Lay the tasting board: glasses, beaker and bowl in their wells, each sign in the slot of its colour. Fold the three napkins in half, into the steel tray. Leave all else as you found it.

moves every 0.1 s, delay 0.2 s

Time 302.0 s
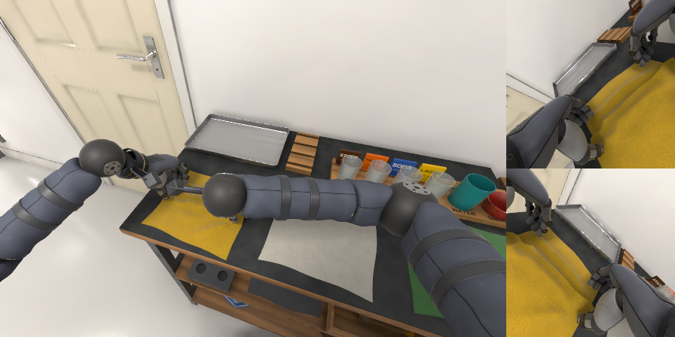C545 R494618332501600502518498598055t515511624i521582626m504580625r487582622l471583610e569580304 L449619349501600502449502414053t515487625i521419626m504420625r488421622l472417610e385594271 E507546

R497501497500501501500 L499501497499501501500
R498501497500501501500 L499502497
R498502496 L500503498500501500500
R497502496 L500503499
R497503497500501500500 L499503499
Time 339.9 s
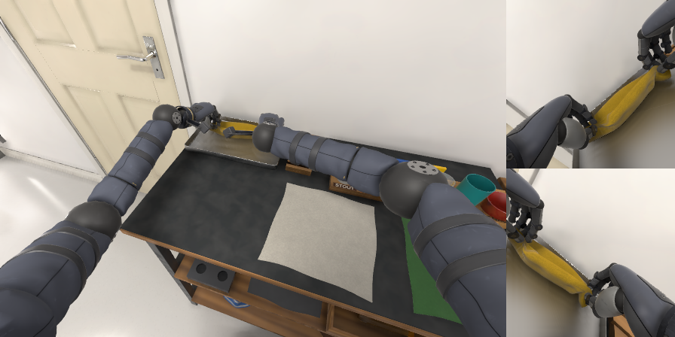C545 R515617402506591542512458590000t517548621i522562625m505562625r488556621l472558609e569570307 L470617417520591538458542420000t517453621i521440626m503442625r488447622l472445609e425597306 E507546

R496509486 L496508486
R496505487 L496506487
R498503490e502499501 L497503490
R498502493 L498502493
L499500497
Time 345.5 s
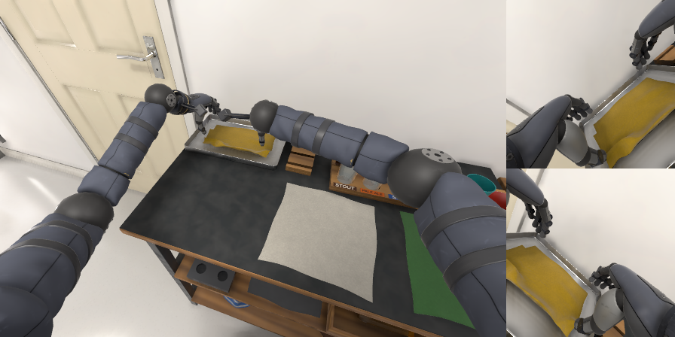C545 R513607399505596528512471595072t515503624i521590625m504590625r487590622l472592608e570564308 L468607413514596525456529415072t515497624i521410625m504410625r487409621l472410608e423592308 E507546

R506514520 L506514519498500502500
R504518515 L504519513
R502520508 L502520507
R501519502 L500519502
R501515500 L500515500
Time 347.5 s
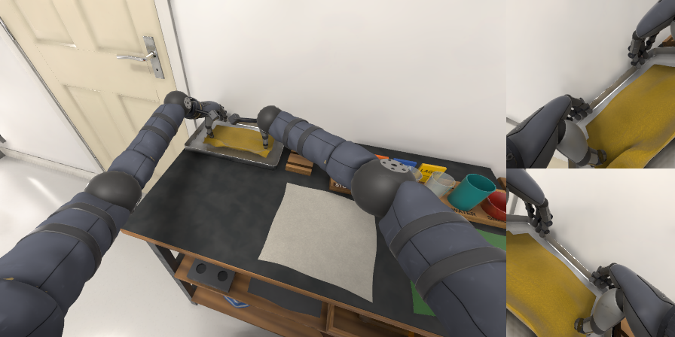C545 R517621410503597524512476596072t515503624i521590625m504590625r487590622l472592608e557569308 L471621423511597521456524413072t515497624i521410625m504410625r487409621l472410608e437584316 E507546

R500502499 L500500499
R499502498 L499501498
R498502496t500499500 L497501497
R497503495 L497501496
R497503495t500498500 L497502495
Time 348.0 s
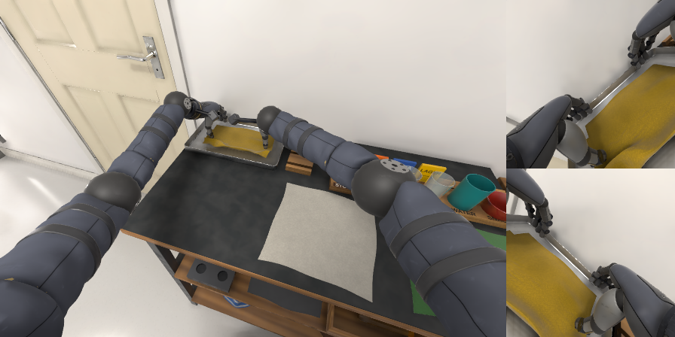C545 R516621410503597524512476596071t515504624i521590625m504590625r487590622l472592608e557569308 L471621423511597521456524413071t515497624i521410625m504410625r487409621l472410608e436585315 E507546

R498503496 L497502496t500501500
R499503497t500497500 L498502497
hold
hold
Rt500497500
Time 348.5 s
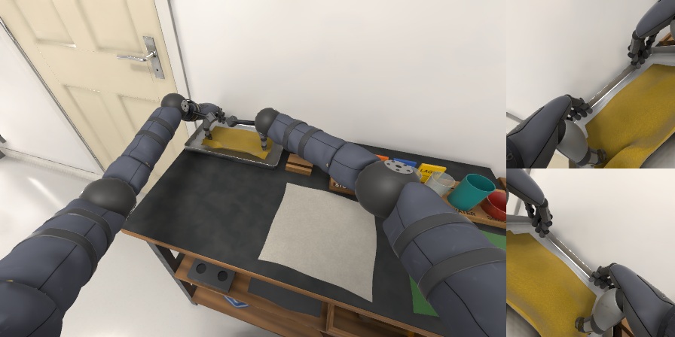C545 R515621407503597524512476596071t515505624i521590625m504590625r487590622l472592608e559570308 L470621421511597521456524413071t515496624i521410625m504410625r487409621l472410608e434588314 E507546

R500503500
Rt501496500 L500500500l501500501
L500498500
L500495500t500492500i500508500m500508500r500509500l500511501
L500491499t500488500i500512500m500512500r500512500l499513500
L499488497499499500500t500488500i500511500m500512500r500512500l499511500
L497489495498499501500t500489500i500512500m500512500r500512500l500510499
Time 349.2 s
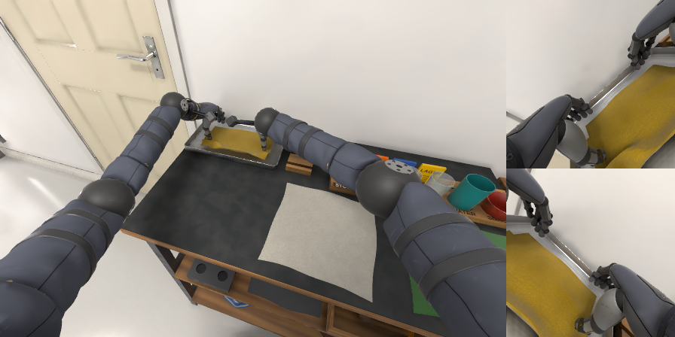C545 R515621407503597524512476596072t515503625i521590625m504590625r487590622l472592608e559570308 L470620420511597521456524413064t515493624i521414626m504414625r487414621l473417610e433588314 E507546

L495492492496498502500t500490500i500512500m500512500r500512500l500505500
L494496489494497502500t500491500i500511500m500510500r500510500l500505500
Rt501497499 L494499488493497503500t500492500i500506500m500505500r500505500l500503500
L494500488493497503500t500497500m500502500r500502500
L494500488493497503500t500500499i500501500
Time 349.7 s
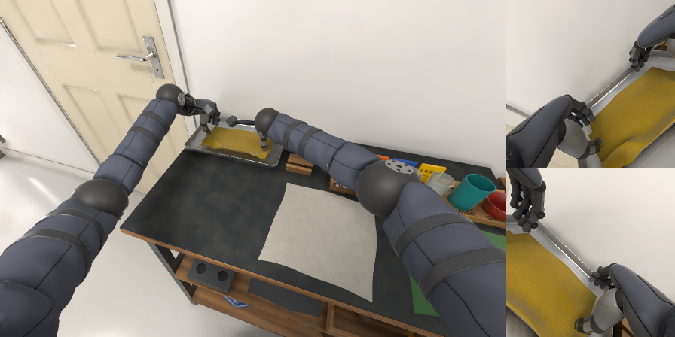C545 R515621407503597524512476596072t515503625i521590625m504590625r487590622l472592608e559570308 L467615416508599515459517410029t515477624i521432626m504432625r487432621l472429609e430587313 E507546

L494501487493498503500t501496499i500503499m500502500
Rt501498500 L494501487493498503500t500498500i500500499m500501500
L494503488493497503500t500496500i500502500
L495506491495497502500t500492498i500504499m500501499
L497509495497499501500t500501500i500499500m500499500
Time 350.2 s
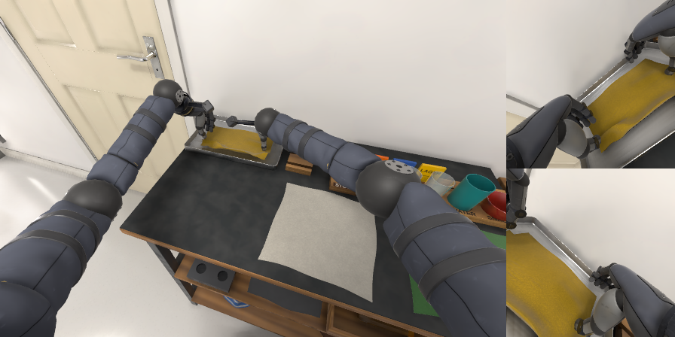C545 R515621407503597524512476596073t515503624i521590625m504590625r487590622l472592608e559570308 L464616408501600502463503407023t515472624i521435625m504434625r487433621l472431609e427587313 E507546

L499509498
L501508500i500496501m500499501
Rt501499501 L501505501
hold
L500501500
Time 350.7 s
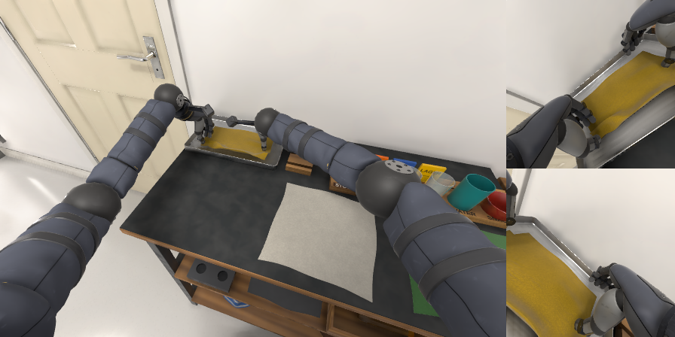C545 R515621407503597524512476596073t515503624i521590625m504590625r487590622l472592608e559570308 L463620406500600499464499407024t515472624i521434625m504433625r487433621l472431609e427588312 E507546

hold
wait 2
L500503501
L500505501
L500506501
Rt501498499 L500505501
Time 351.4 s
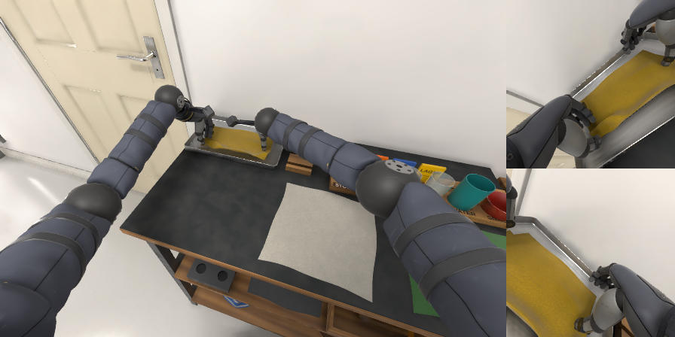C545 R515621407503597524512476596072t515503625i521590625m504590625r487590622l472592608e559570308 L463621406500600499464499407024t515473624i521433625m504433625r487433621l472431609e427588312 E507546

L500503501
hold
hold
Lt500497500i500504500m500505500r500504500l500504500
Rt500499500 Lt500496500i500505500r500505500l500505500
L500501500i500505500m500506500r500505500l500505500
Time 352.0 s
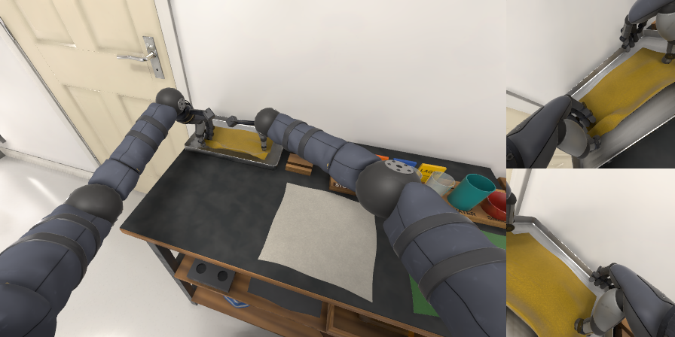C545 R515621407503597524512476596073t515503624i521590625m504590625r487590622l472592608e559570308 L463622406500600498464499407024t515473624i521434625m504434626r487433621l472431609e427589312 E507546

Lt500497501i500505500m500506500r500505500l500505500
Lt500497501i500505500m500506500r500505500l500505500
Lt500496500i500505500m500506500r500505500l500505500
Lt500494500i500506500m500506500r500505500l500505500
Lt500494500i500506500m500506500r500505500l500505500
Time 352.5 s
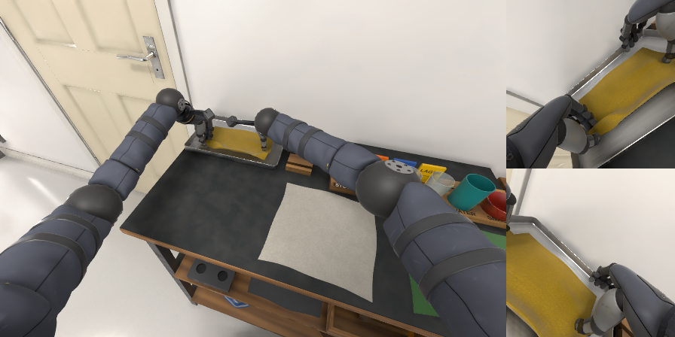C545 R515621407503597524512476596073t515503624i521590625m504590625r487590622l472592608e559570308 L463623406500600499464499407010t515468625i521442626m504443626r487441622l472439609e427589311 E507546

Rt501500501 Lt500495500i500506500m500506500r500505500l501505500
Lt500494499i500506499m500506499r500505500l501505500
Lt500493499i500506498r500505500l500505500
Lr500505500l500505500
Lt500494498
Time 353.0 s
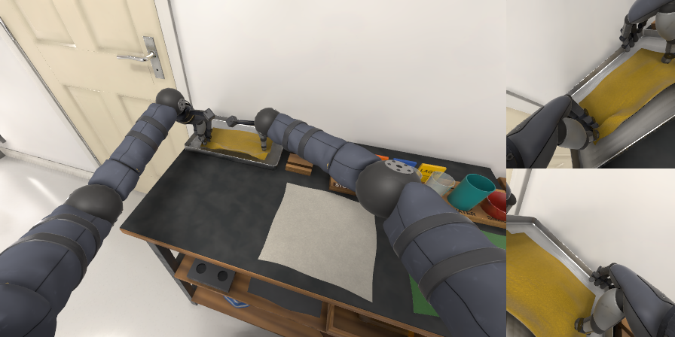C545 R515621407503597524512476596072t515503625i521590625m504590625r487590622l472592608e559570308 L463623406500600499464499407000t515462625i521448626m504451626r487449622l473447609e427589311 E507546

Lt501489496i499507498m500504498
Lt501484494i498510497m500505498
Lt501482493i498510496m500505497
Li499510496
Rt501499499 Lt502482494
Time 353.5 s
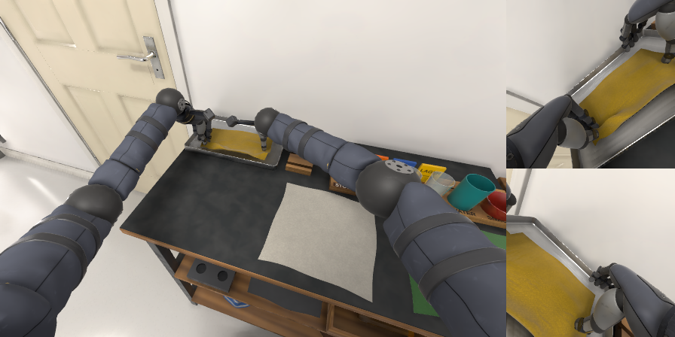C545 R515621407503597524512476596072t515503625i521590625m504590625r487590622l472592608e559570308 L463623406500600499464499407000t515461625i521449626m503452626r487453622l472451609e427589311 E507546

Lm501505498
hold
hold
Li498511496
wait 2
Rt501499501
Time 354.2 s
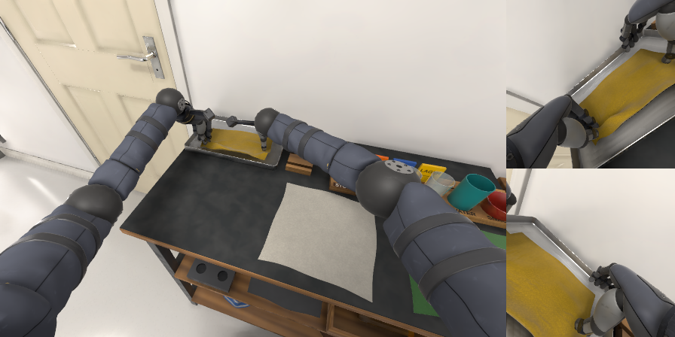C545 R515621407503597524512476596072t515503624i521590625m504590625r487590622l472592608e559570308 L463623406500600499464499407000t515461625i521449626m503452626r487453622l472451609e427589311 E507546

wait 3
Rt501499500
hold
hold
L500499500
L500497499
L499497498
L498497497
L498498495
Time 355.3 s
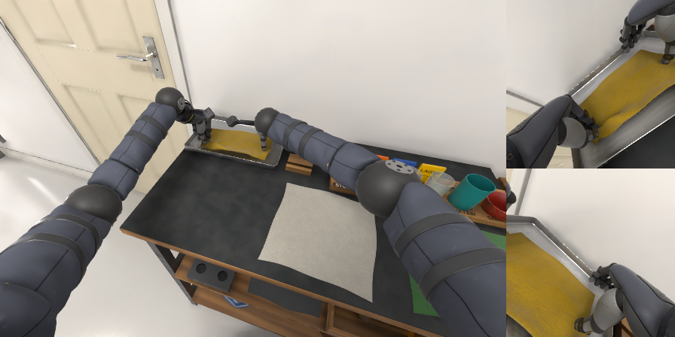C545 R515621407503597524512476596072t515503625i521590625m504590625r487590622l472592608e559570308 L463622406500600499464499407000t515461625i521449626m503453626r487453622l472451609e427589311 E507546

Rt501499499 L498498494
L497499494
L497499494
L498499495
L499500497
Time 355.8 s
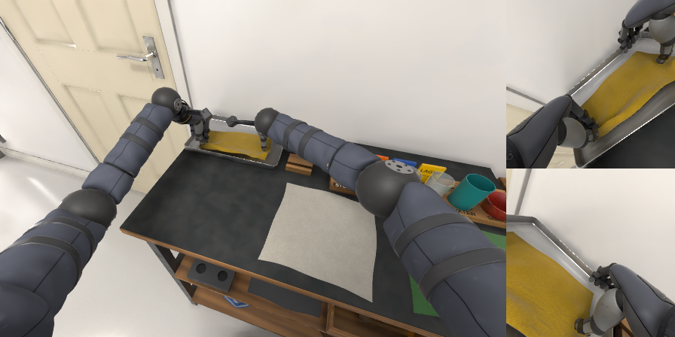C545 R515621407503597524512476596073t515503624i521590625m504590625r487590622l472592608e559570308 L461621403500600499464499407000t515461625i521449626m503453626r487453622l472451609e424590310 E507546

L499501498
hold
Rt500500501
Rt499500501 L500500501
hold
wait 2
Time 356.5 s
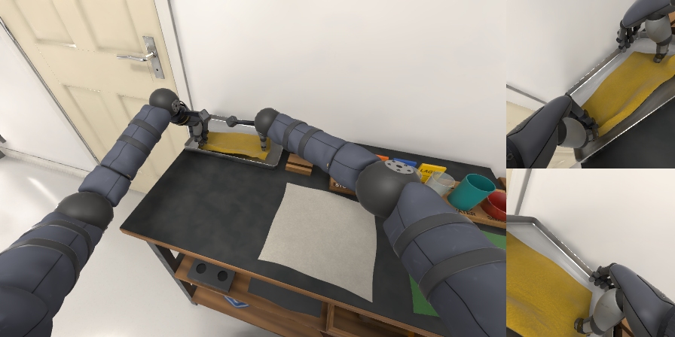C545 R515621407503597524512476596072t516503624i521590625m504590625r487590622l472592608e559570308 L461620402500600499464499407000t515461625i521449626m503453626r487453622l472451609e423591309 E507546

hold
L499501498t503475489i498515494m501507496
L499502496t503470486i498517492m501508495
L498502496t503479491i500511495m501502497r500496500l499496500
L498501498t503495497i503500498m501493499r500492500l499493500
Rt499499500 Lt500508500i500488501m501483503r500489500l499486501
Lt500511500i501490499m501486500r500487500l500490500
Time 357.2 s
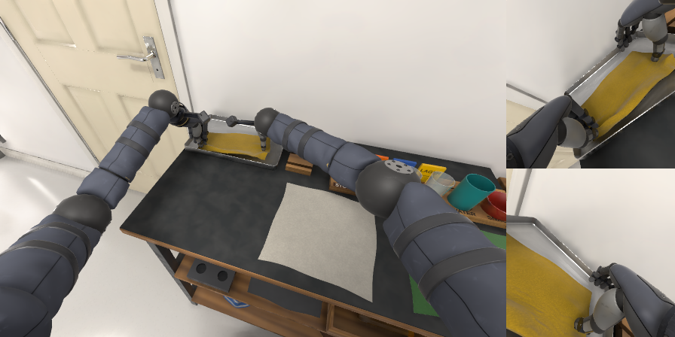C545 R515621407503597524512476596072t516504625i521590625m504590625r487590622l472592608e559570308 L460621400500600499464499407000t515459625i521448626m503452625r487451622l472449609e422592308 E507546

R501502500 L500500500t500511500i500491499m501490500r500491500
R501501500t498499499 L500499500t500505500i500497499m501497499l501496499
R501499500 L501498500t500501500i500500501m500499500l501497500
R501497500 L501496500m500501500
R501494500t500499500 L500494499i500501500
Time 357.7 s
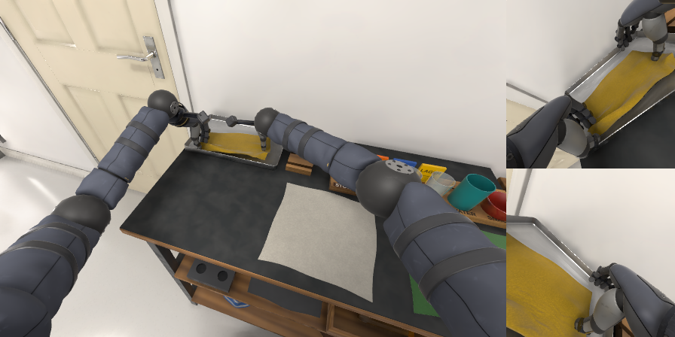C545 R515621407503597524512476596072t515503624i521590625m504590625r487590622l472592608e559570307 L460621400500600498464498407018t515469624i521436625m504437625r487437622l472437609e421592307 E507546

R500493500t501500500 L500493499
R500495500 L500495499
hold
hold
hold
